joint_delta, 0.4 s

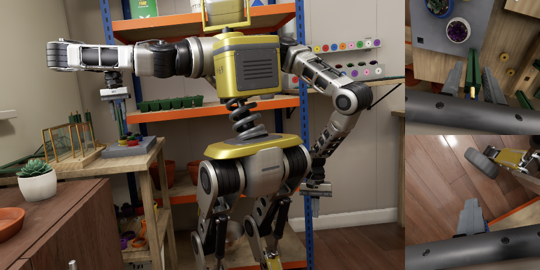R joints -58 10 4 99 -158 48 -150, -24 -270 528, -9 11 -99, 64 77 3, 0. L joints 117 73 -115 110 -83 87 15, 395 351 954, 1 0 -100, 34 94 0, 32. Torso joints 379. Base. Camera -790 424 1033, 93 -34 -17, -36 -93 -10

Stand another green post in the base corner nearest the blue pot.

R501500500498501499499501 L543495491495524526498500 B500500500
